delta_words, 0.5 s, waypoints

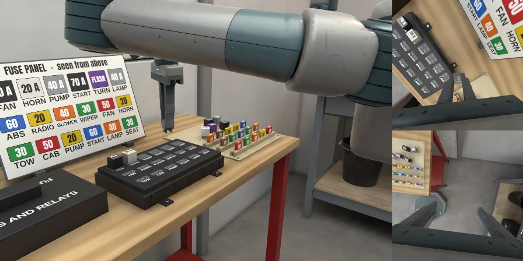R 451 57 1205, 0 100 0, 65 0 76, 128. L -80 256 871, 0 100 1, -44 0 90, 21. Base. Camera 1212, 0 31 95, 100 -1 0

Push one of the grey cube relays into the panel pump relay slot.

R near 1 tipaway 0 L left 44 up 2 near 114 ccw 21 close 21 B500500500
